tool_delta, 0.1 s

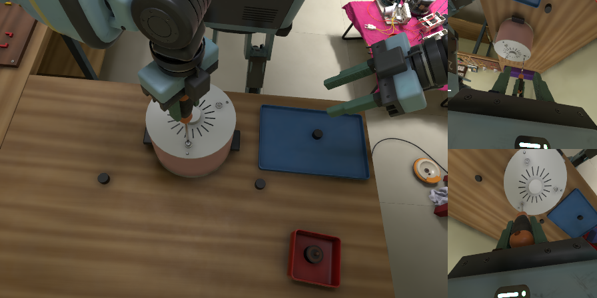R -38 435 267, 0 100 0, 68 0 73, 33. L 217 406 279, -71 71 4, -6 -1 -100, 46. Base. Camera 730, 6 92 40, 100 -7 0

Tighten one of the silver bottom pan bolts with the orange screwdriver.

R500500499500500500467 L500500500500500500500 B500500500
